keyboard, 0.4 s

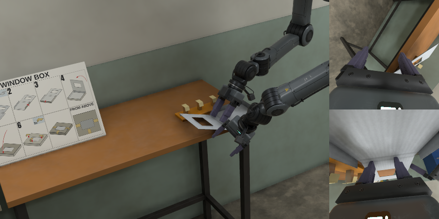R 131 890 1661, -57 75 -32, 50 0 -87, 54. L 138 938 1532, -56 74 36, -63 -67 39, 86. Base. Camera 1709, -4 45 89, 100 9 0

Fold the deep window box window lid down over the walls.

R> d21 r23 w12 k1 e3 j1 L> d1 f5
